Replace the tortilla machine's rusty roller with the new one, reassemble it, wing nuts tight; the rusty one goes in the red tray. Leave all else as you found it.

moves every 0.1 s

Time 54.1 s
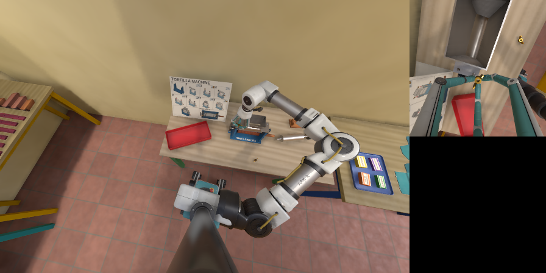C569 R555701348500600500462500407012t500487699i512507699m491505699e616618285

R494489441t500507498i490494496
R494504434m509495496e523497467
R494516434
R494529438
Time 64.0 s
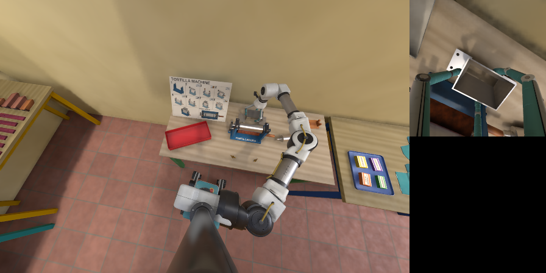C569 R594737387499600500599501483086t500450699i543525700m458525700e610649300

Rt500501500i496499500m504499500
Rt500499500i501500500m499500500
Rt500499500i501500500m499501500
Rt500498500i501501500m499501500
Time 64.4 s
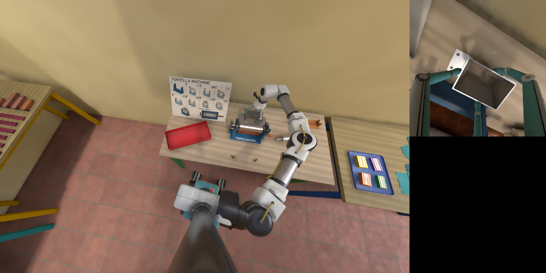C569 R594739387499600500599501483089t500449699i545525700m456525700e610650300

Rt500497500i502501500m498501500
Rt500494500i505503500m495503500
Rt500490500i510506499m490506499
Rt500489500i510506499m489506499
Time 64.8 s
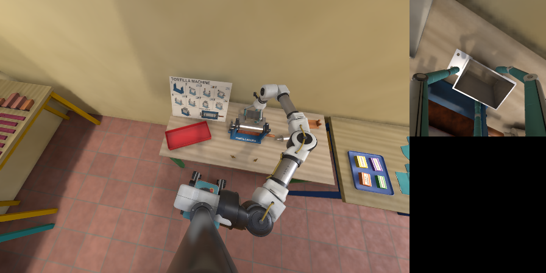C569 R594738387499600500599501483107t500440699i552530700m449530700e610650300

hold
Rt500497500m497502500
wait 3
R498487499
R498475499t500504500i496498500m503498500
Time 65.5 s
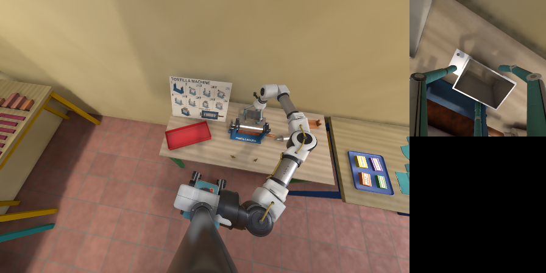C569 R594738387499600500599501483117t500435699i557532699m444533699e610650300

R497459498t500509500i492495500m508495500e500480498
R495449496t500513500i488494500m511494500e501475495
R490442492t500513500i489494500m511494500e502469493
R484439486500500501500t500512500i489494500m511494500
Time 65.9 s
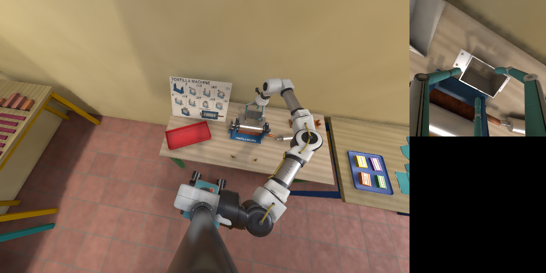C569 R593725387499600501599501483092t500448699i545526699m454527699e611642299

R475443479t500512500i489494500m510494500
R467448473t500512500i490494500m510494500
R459458467t500512500i490494500m510494500
R454467463500500501500t500511500i490494500m510494500
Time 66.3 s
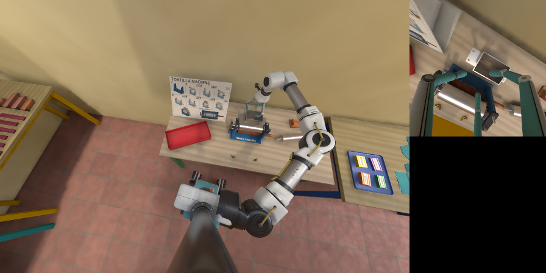C569 R584708380498600501599502483062t500464699i533519699m467519699e613633294

R450478459t500503500i496498500m504498500
R449486458t500507498i491495498m509495498
R449496458499500501500t500501500i498499500m503498500
R452505461t500503500i497498500m504498500
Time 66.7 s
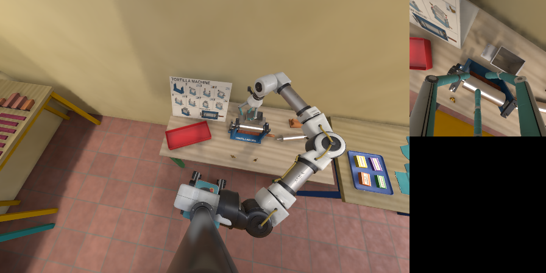C569 R569703368498600502598502483042t500472698i523514698m476514698e616628290

R461516468t500499501i502501501m498501501e503503498
R472523477499500501500e502506500
R484520487i501501501
R492513493
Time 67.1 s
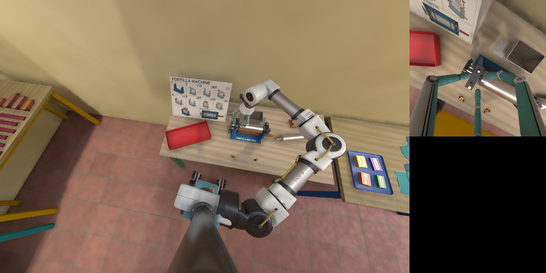C569 R559709359497600501598503483045t500471699i525515699m475515699e617629290

R497509498500500501500
R498509499
R499509499
R499507499
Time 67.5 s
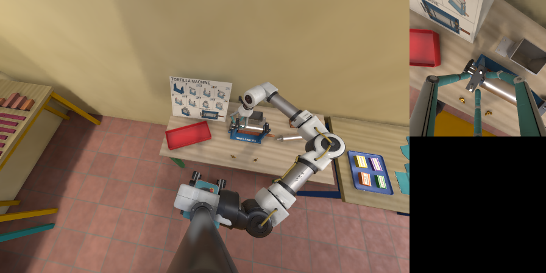C569 R558712359496600501598504483045t500471699i525515700m474515699e617631290

hold
hold
hold
Rt500502500i497498500m502499500
Rt500504500i496497500m504498500
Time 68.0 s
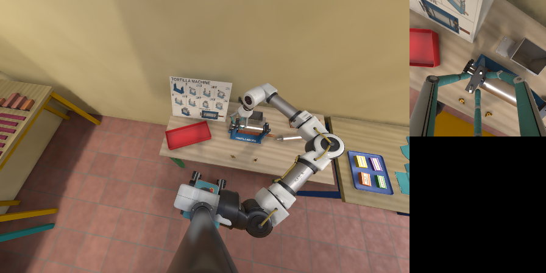C569 R558713359496600501598504483045t500471699i525515700m475515699e617631290

Rt500504500i496497500
Rt500504500i495497500m504498500
Rt500504500i495497500m504498500
Rt500504500i495497500m503498500
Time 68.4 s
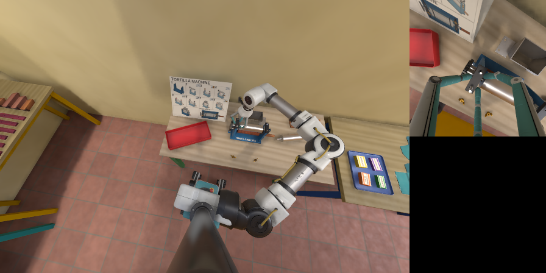C569 R558713359496600501598504483033t500477699i519511700m480512699e617631290

Rt500499500i499500499m503497500
Rt500499500m504497500
Ri501500500
Rt500501500i499499500m501499500
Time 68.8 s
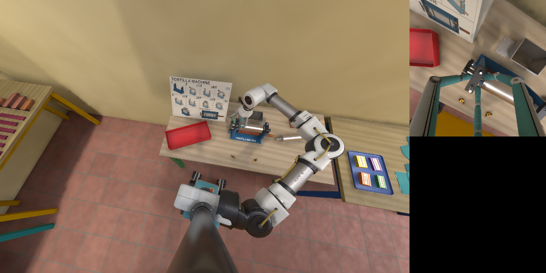C569 R558713359496600501598504483030t500476699i518511699m483510700e617631290

Rt500505499i494495499m505496498
Rt500510497i488493496m510493496
Ri489493496m511493496
Rt500511497i492493497m509493497
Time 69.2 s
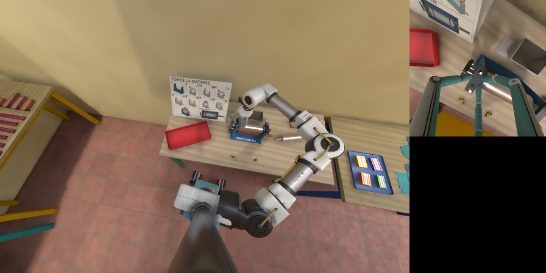C569 R558713359496600501598504483021t500478699i511510698m489510698e617631290

Ri497493498m505492498
Rm503492498
Ri497492498
hold
Ri498491498m502491498
R498497500
R498492500
R498486500
R498477499i499492499m501491498
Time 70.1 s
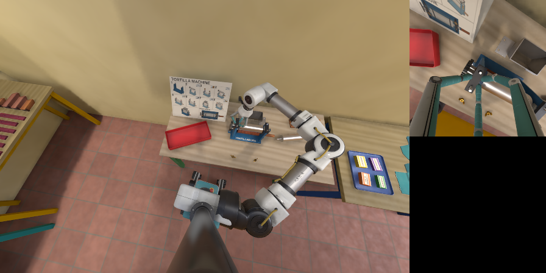C569 R558712359496600501598504483021t500478699i511509698m489509698e617631290

R497471497
R489467487
R479469474
R467480459i493494497m506494497e501485492
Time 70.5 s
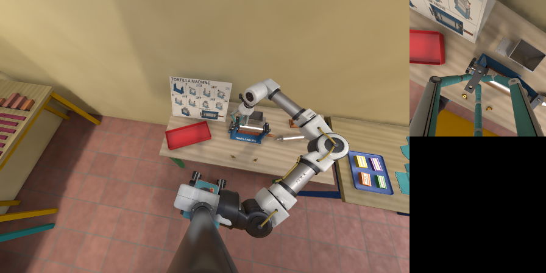C569 R556703356496600501598504483021t500477699i512508698m489508698e617627288

R460494449
R458514446
R460530448
R465545455
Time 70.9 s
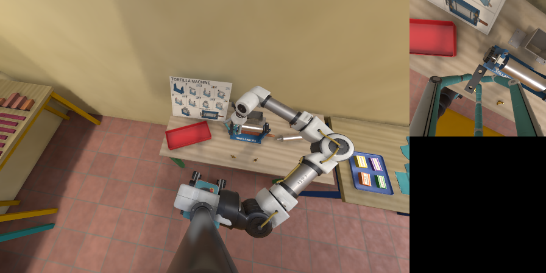C569 R544704340497600501598503483020t500478699i510509697m490509697e617624287

R471557463e498520511
R478564472e497525513
R483569479e496529515
R488571485e495534515
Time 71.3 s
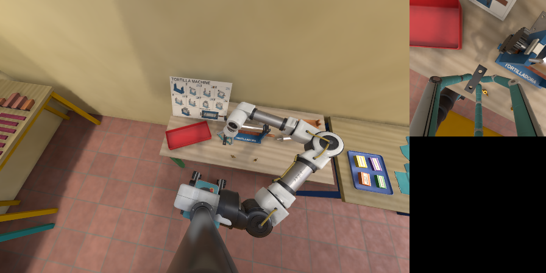C569 R537721331497600501598503483019t500478699i509509697m490509697e616631292

R492570490e495536514
R495561493e496532511
R497551496
R498536498
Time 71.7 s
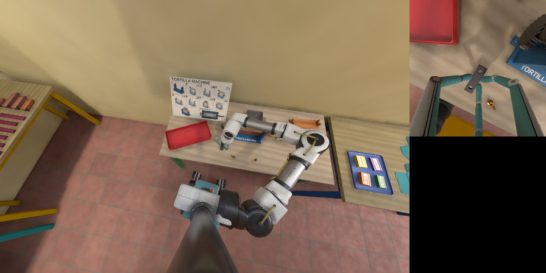C569 R534744328496600501598504483019t500478699i509509697m490509697e614641296

R499524499
R499514499
R499508499t500508498i497495498m504495498
R499504499t500503500i499498500m501498500
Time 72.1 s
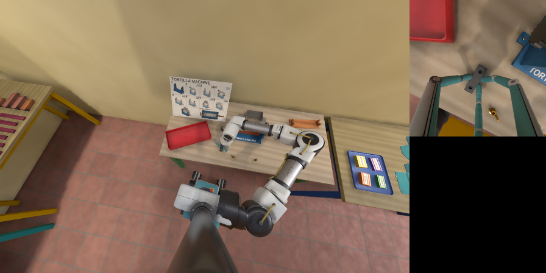C569 R534751328496600501598504483020t500478699i509509697m490509697e613645297

Rt500499500i501500500m499500500
Rt500499500i501501500m499501500
Rt500498500i502501500m498501500
Rt500498500i502501500m497501500
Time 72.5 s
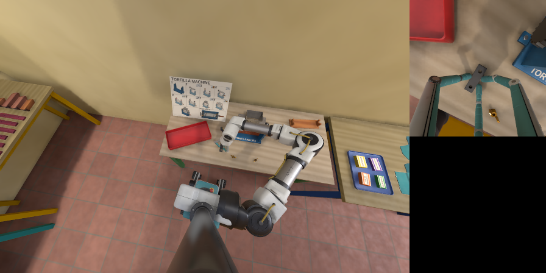C569 R534752328496600501598504483023t500475699i511510698m489510697e613645297

Rt500495500i507503501m492503501
Rt500494500i511504501m489504501
Rt500497500i511504501m490504501
Ri508502501m493502501
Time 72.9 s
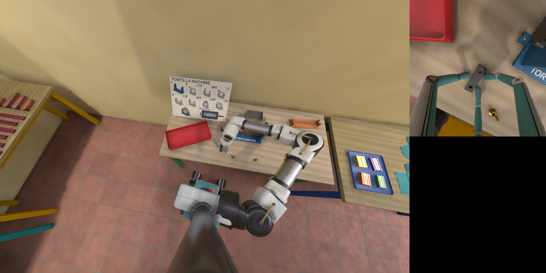C569 R534752328496600501598504483041t500469700i521514699m478514698e613645297

Rt500501500
Rm498500501
Ri502500501
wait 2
R499494499
R499486500
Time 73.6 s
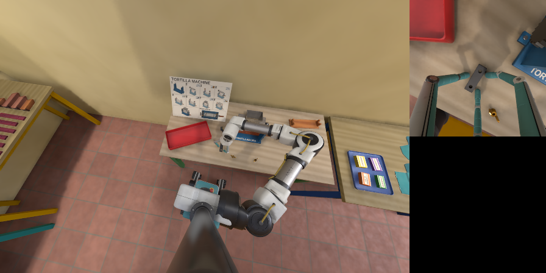C569 R534751328496600501598504483045t500470700i525514700m475515700e613645297

R500470500
R501455500
R505442501e512470483
R510435502
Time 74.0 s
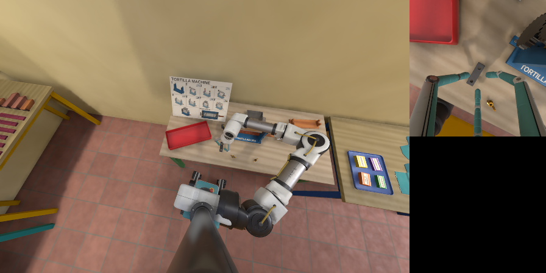C569 R535740328496600501598504483046t500470700i525514700m475515700e615639294

R517433505
R523434507
R532438509
R539443511e521481466
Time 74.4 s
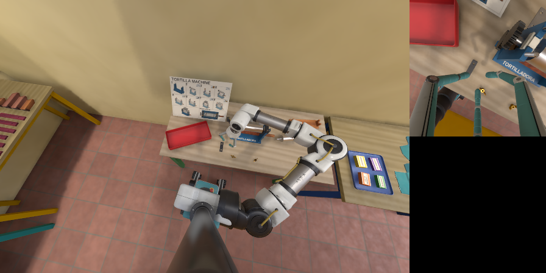C569 R542720330496600501598504483046t500470700i525514700m475515700e620630286

R547450513
R552457515
R557465517
R561471518
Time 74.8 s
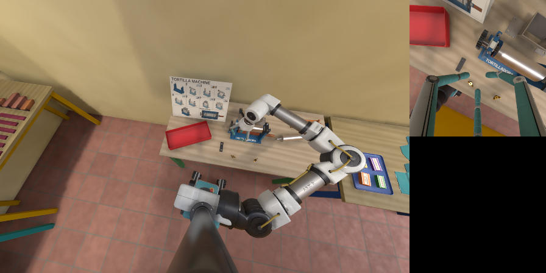C569 R558705335496600501598504483046t500470700i525514700m475515700e627627276

R563478518
R565483519e514504476
R566489519e512504479
R566493519
